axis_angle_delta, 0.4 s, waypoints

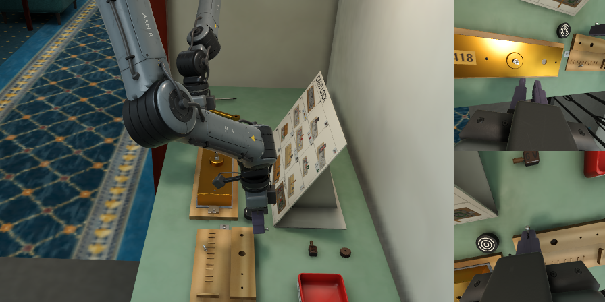R 339 -223 53, 11 -6 -99, 1 -100 6, 2. L 188 34 151, 16 -31 -94, -9 -95 30, 16. Base. Camera 262 -1110 849, -1 84 -54, 100 2 2

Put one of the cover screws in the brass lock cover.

right position: -3.1 3.0 2.7; rotation: -0.10 -0.36 0.93 31.5; gripper: 0.0
left position: 2.2 -9.2 2.3; rotation: -0.87 -0.46 -0.17 22.1; gripper: 1.6
base: -0.1 0.0 0.0
